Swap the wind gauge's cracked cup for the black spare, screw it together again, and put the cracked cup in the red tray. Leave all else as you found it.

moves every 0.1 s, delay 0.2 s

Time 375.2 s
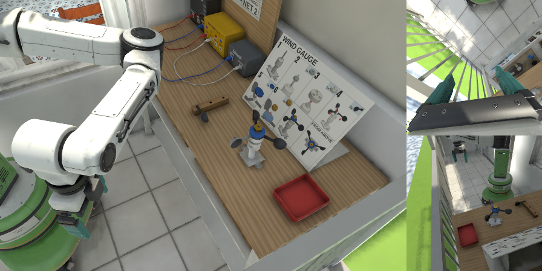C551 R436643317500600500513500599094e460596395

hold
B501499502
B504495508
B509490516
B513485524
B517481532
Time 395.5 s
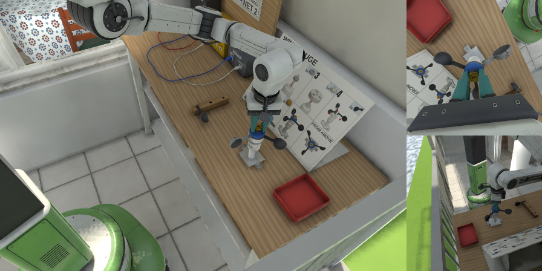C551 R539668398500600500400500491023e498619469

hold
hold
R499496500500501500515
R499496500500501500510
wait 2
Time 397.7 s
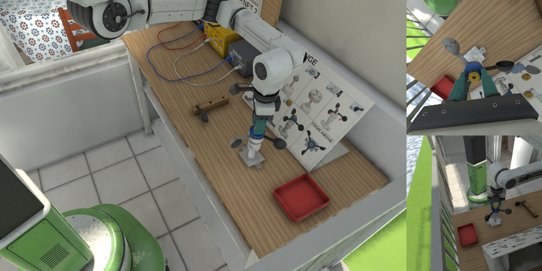C551 R539668398500600500514500599033e502605472

R500499500500557500500e504487500
R500500500500557500500
R500500500500557500500e504486500
R499500500500557500500
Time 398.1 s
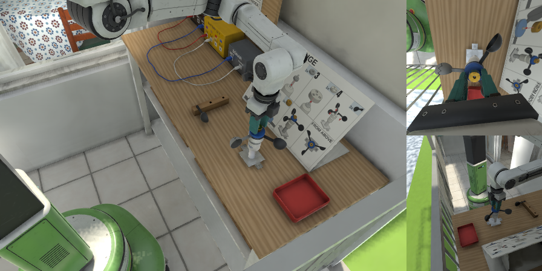C551 R539668398500600500582500557033e504599473

R500500500500558500500e504487499
R500500500500558500500
R500500500500557500500
R500500500500557500500e503489499
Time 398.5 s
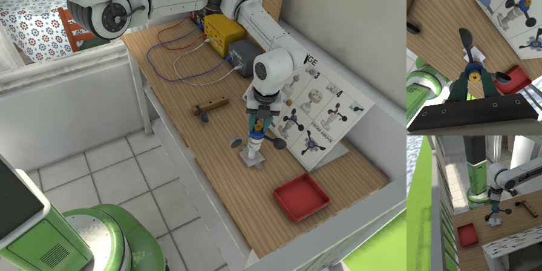C551 R539668398500600500597500477033e506594472

R500500499500557500500
R500499500500557500500
R500500500500557500500e501492501
R500500500500558500500
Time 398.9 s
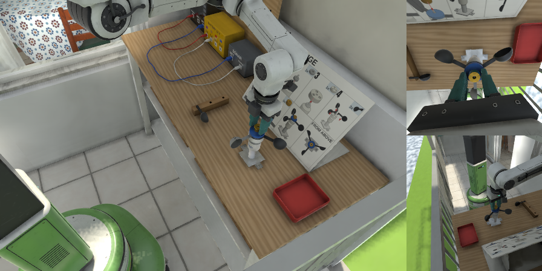C551 R539668398500600500540500408033e507590471

R499500500500556500500e502491499
R499500500499549500500
R500500500499539500467
R500500500500522500500
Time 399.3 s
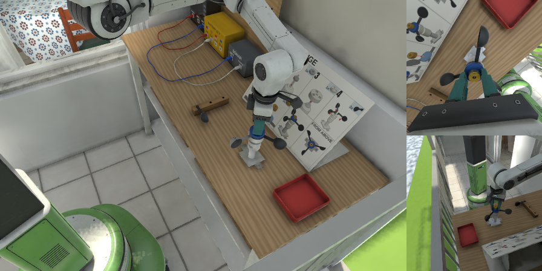C551 R539668398500600500464500407033e508586471

hold
R500499500500501500500
hold
hold
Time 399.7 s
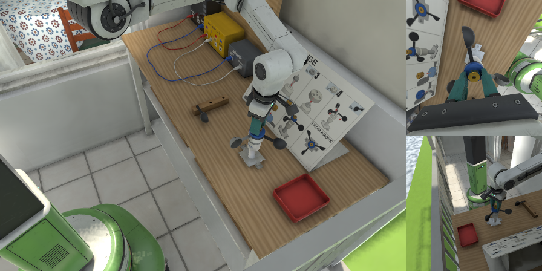C551 R539668398500600500446500416032e508586471

hold
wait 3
R500499500500486500500e501497499
R500498500500470500500
R500498500500456500500
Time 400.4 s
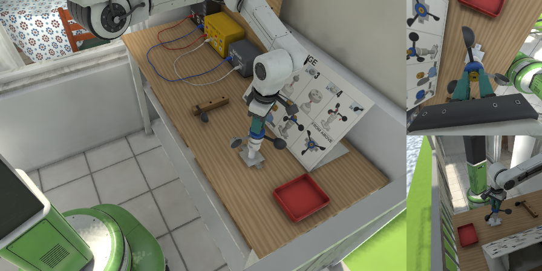C551 R539668398500600500446500416023e508586471

R500497500500447500500e498504502
R500496500500443500500
R500495500500443500500
R500495500500443500500e498506501
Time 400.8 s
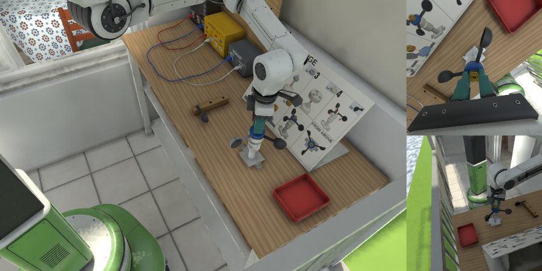C551 R539668398500600500501500400023e508587471

R500495500500443500500e498503502
R500495501500442500500e498505501
R500495501500442500500e497507502
R500495501500443500500e497509501
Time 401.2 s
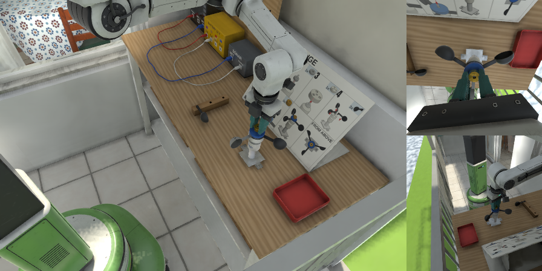C551 R539668398500600500574500433023e507591472

R500495501500443500500e497508501
R499495501500442500500e497508501
R499495501500442501500e497508501
R499495501500443501500e497509501
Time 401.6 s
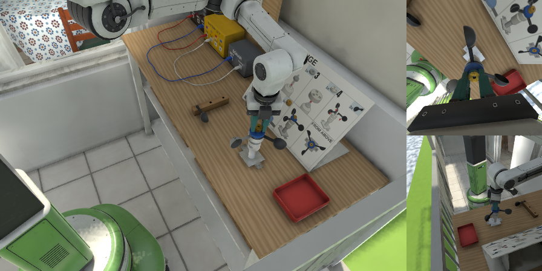C551 R539668398500600500598500519023e505596472

R499495501500443501500e497510500
R499495501500442500500e496512500
R498495501500442500500e496511500
R498495501500443501500e496511500
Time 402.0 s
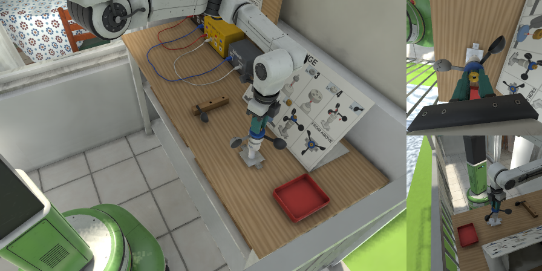C551 R539668398500600500560500580023e504600472

R498495500500443501500e496513499
R498495500500443501500e496513499
R498495500500443501500e496513499
R498495500500443501500e495515498
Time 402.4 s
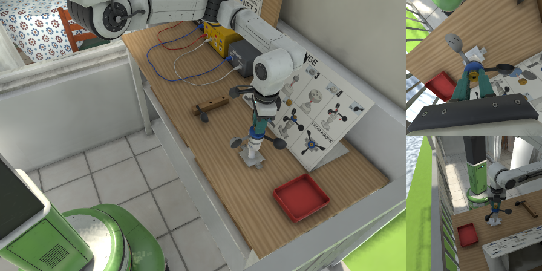C551 R539668398500600500472500596023e502607472

R498495500499442500500e494516497
R499495500500442500500e494516497
R499495499500444500500e495516496
R499496499499452500500e495514496
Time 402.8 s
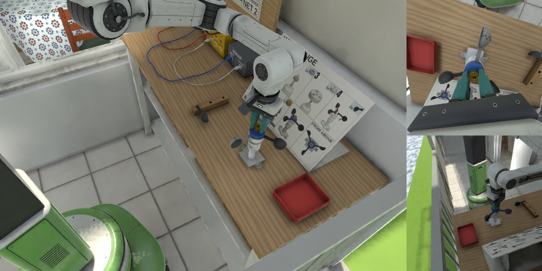C551 R539668398500600500415500553023e500612471

R499496499499462500500e496511497
R499496500500478500500
R499496499500492500500
hold
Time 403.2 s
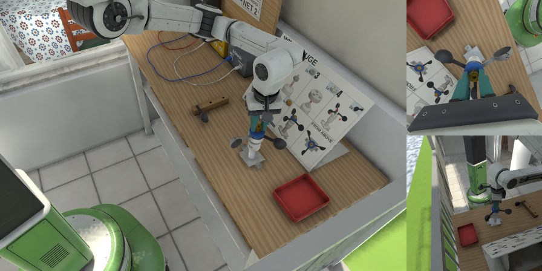C551 R539668398500600500401500486023e498618469

hold
R499496499499500500515
R499496499499500500510
hold
hold
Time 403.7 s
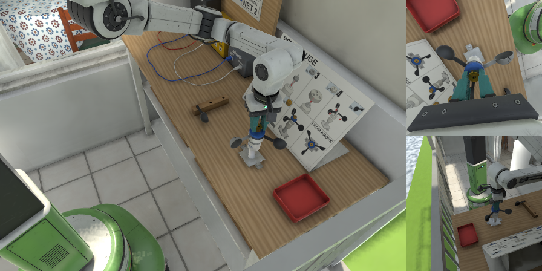C551 R539668398500600500402500478023e498619469

hold
R500497500
R500500500500503500500
R500500500500514500500
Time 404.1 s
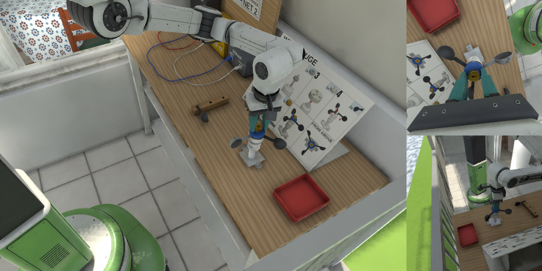C551 R539667398500600499402500478033e498619469

R500500500501529500500
R500500500501543500500e506484504
R499501500500552500500
R500500500500556500500e506481505
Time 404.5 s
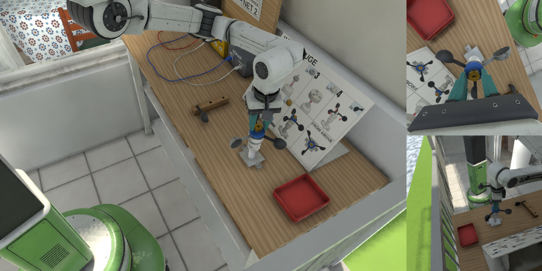C551 R539667398500600500400500499033e498617470

R500500500500557500500
R500500500500557501500e506482503
R500500500500557501500
R500499500500558500500
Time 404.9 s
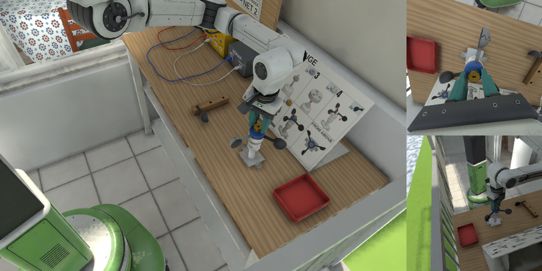C551 R539667398500600500436500577033e501608472

R499500500500558500500e504484503
R500500500500557500500
R500500500500557500500
R500500500500557500500e503486502
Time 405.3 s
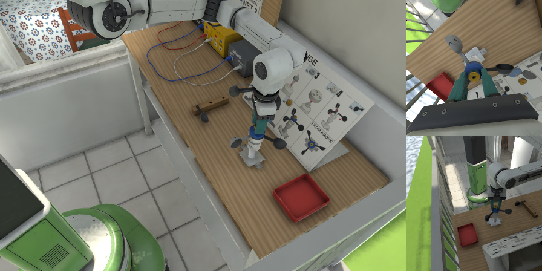C551 R539667398500600500504500600033e503603472

R500500500500557500500
R500499500500557500500
R500500500500557500500e503488500
R500500500500558500500
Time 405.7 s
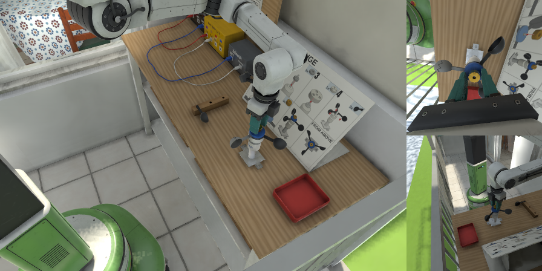C551 R539667398500600500576500565033e505598472

R500500500500558500500
R499500499500557500500e503488500
R500500500500557500500
R500500500500557500500
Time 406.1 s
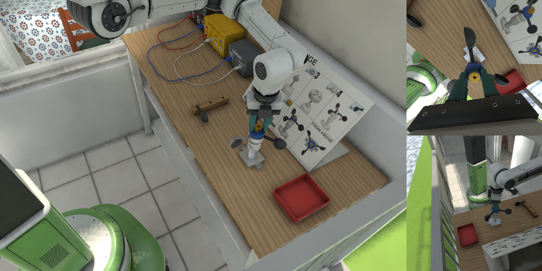C551 R539668398500600500599500487033e506594472

R500500500500557500500e502490500
R500499500500557500500
R500500500500558500500
R500500500500558500500e502492499
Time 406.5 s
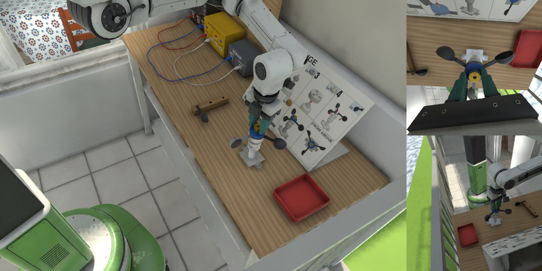C551 R539668398500600500558500419033e507589472

R500500499500556500500
R500500499500548500500
R500500500500538500467e500496501
R500499501500522500500
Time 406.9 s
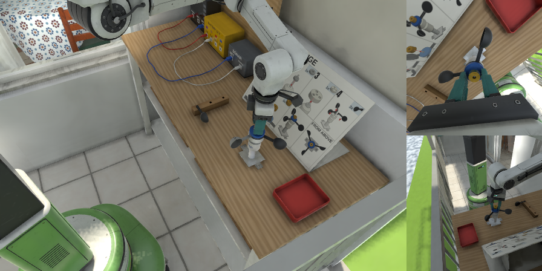C551 R539668398500600500479500402033e508586471

hold
R500500500500501500500
hold
hold
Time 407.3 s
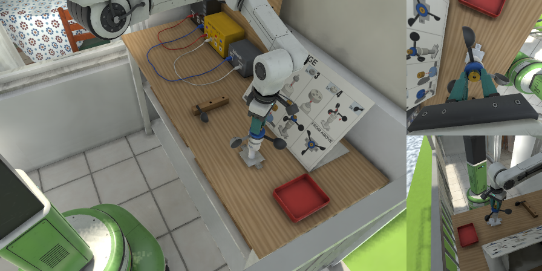C551 R539668398500600500446500416027e508585471

hold
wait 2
R500499500500486500500
R500498500500470500500e499502501
R500498500500456500500
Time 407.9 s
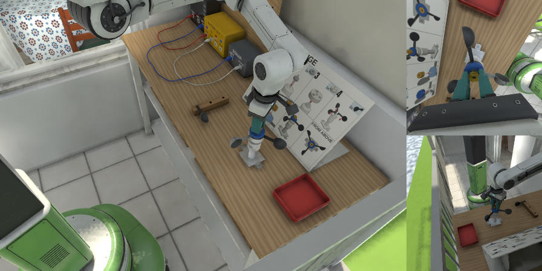C551 R539668398500600500448500415023e508585471

R500497500500448500500e498504502
R500496500500444500500
R500495500500443500500e498504502
R500495500500442500500e498504502
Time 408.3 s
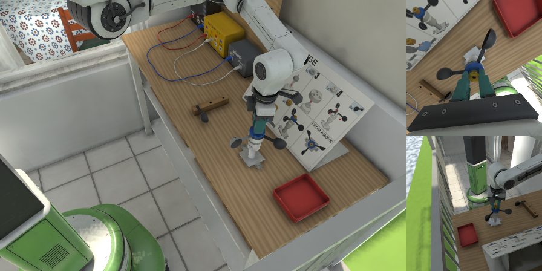C551 R539668398500600500511500401023e508587471

R500495500500442500500e498504502
R500495501500443500500e498505501
R500495501500443500500e497506502
R500495501500442500500e497506502
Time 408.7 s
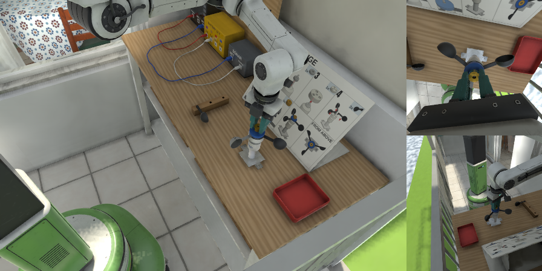C551 R539668398500600500581500441023e507590472

R500495501500442500500e497506502
R499495501500443500500e497508501
R499495501500443500500e497510500
R499495501500442500500e497508501
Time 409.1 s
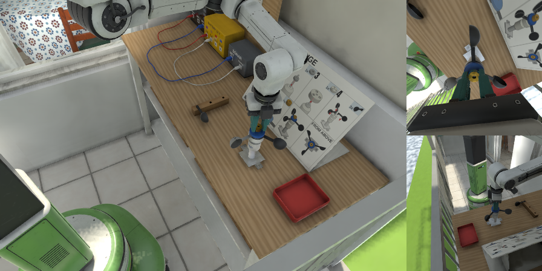C551 R539668398500600499598500520023e506594472

R499495501500442501500e497509500
R499495501500443501500e497510500
R499495501500443501500e497511499
R498495501500443501500e496512500
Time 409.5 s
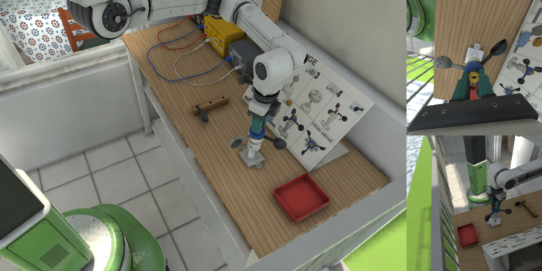C551 R539668398500600499552500586023e504598472

R498495500500442500500e497510499
R498495500500442501500
R498495500500443501500
R498495500500443501500e496514498
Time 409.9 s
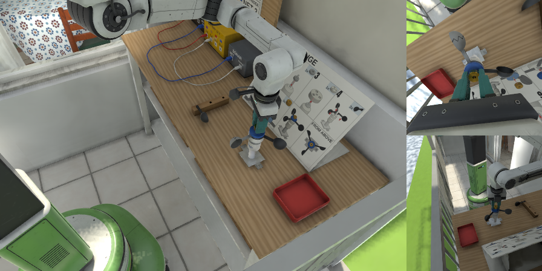C551 R539668398501600500471500596023e503604472

R499495500500443500500e496513498
R499495500500443500500e495514498
R499495500500444500500e495515497
R499495499499451500500e495514497
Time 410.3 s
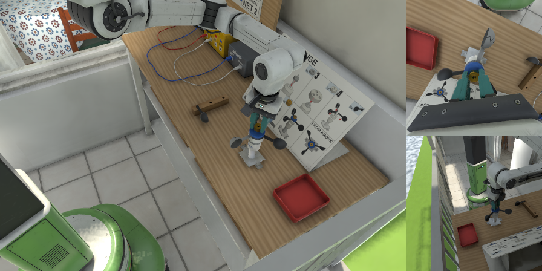C551 R539668398500600500410500544023e501610471

R499496499499461500500e496511497
R499496499500478500500
R499496500500492500500
hold
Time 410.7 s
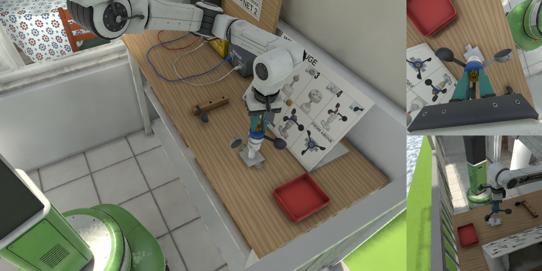C551 R539668398500600500402500481023e499616470

hold
R499496499500500500515
R499496499500500500510
hold
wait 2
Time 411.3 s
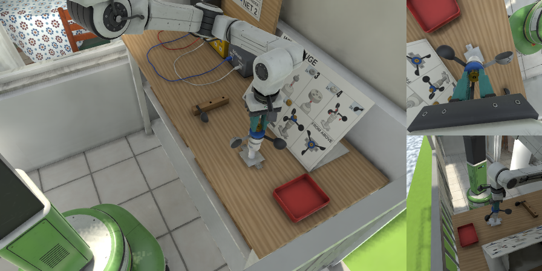C551 R539668398500600500402500478023e499617470

R500498500
R500500500500509500500
R500500500500526500500
R500501500500541500500e504487504
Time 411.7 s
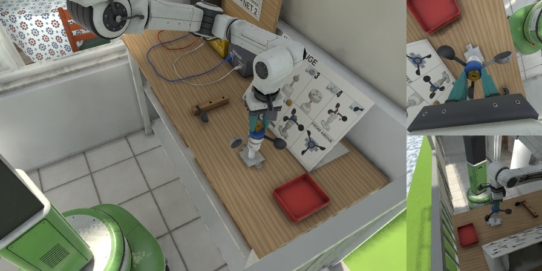C551 R539666398500600500402500479033e499617470

R500501500500551500500
R500500500500555500500e506482504
R499500500500557501500
R500500500500557500500e505483503
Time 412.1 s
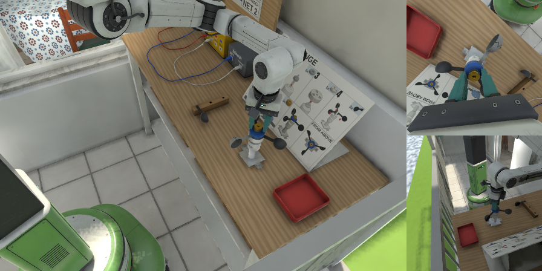C551 R539667398500600500408500540033e500612471

R500500500500557500500
R500500500500557500500e505484501
R500500500500557500500
R500500500500557500500
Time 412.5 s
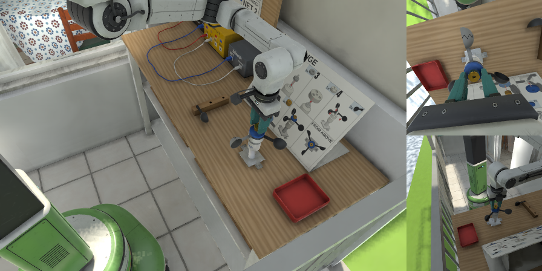C551 R539667398500600500467500594033e502605472

R499500500500558500500e504486500
R500500500500558500500
R500500500500557500500
R500500500500557500500e504488499
